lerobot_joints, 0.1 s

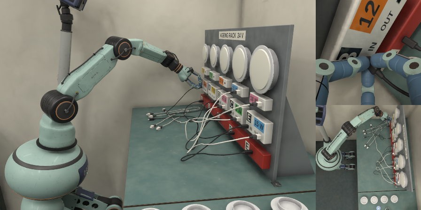R joints -41 39 62 -60 45 -103, 654 385 943, 75 -6 -66, -66 5 -75, 5, tips 0 -7 142, 11 6 144, -12 6 144. Torso joints 128. Base. Camera 323 -1001 1252, 5 96 -29, 100 -7 -4
{"j1.pos": -40.8, "j2.pos": 39.0, "j3.pos": 62.5, "j4.pos": -59.6, "j5.pos": 45.0, "j6.pos": -103.1, "grip.pos": 4, "thumb_x.pos": 0.0, "thumb_y.pos": -7.0, "thumb_z.pos": 142.3, "index_x.pos": 10.9, "index_y.pos": 5.6, "index_z.pos": 143.5, "middle_x.pos": -11.6, "middle_y.pos": 5.8, "middle_z.pos": 143.7, "t1.pos": 127.9, "forward.pos": 0.0, "left.pos": 0.0, "turn_left.pos": 0.0}

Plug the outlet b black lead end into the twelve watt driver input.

{"j1.pos": -40.9, "j2.pos": 38.8, "j3.pos": 63.1, "j4.pos": -60.0, "j5.pos": 45.0, "j6.pos": -102.4, "grip.pos": 6, "thumb_x.pos": 0.0, "thumb_y.pos": -7.8, "thumb_z.pos": 142.1, "index_x.pos": -15.5, "index_y.pos": 0.1, "index_z.pos": 127.0, "middle_x.pos": 14.0, "middle_y.pos": 1.4, "middle_z.pos": 128.1, "t1.pos": 127.9, "forward.pos": -0.1, "left.pos": 0.0, "turn_left.pos": 0.0}
